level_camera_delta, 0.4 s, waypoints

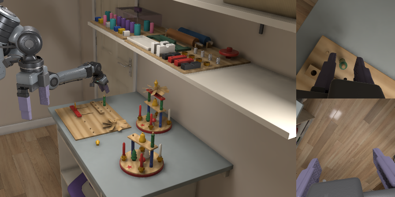R -322 460 932, 0 100 0, -23 0 -97, 94. L -261 917 2166, 27 90 34, 79 0 -62, 34. Base. Camera 1043, 2 41 91, 100 -4 0

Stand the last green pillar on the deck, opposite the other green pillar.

R500500500 L500567498 B500500500
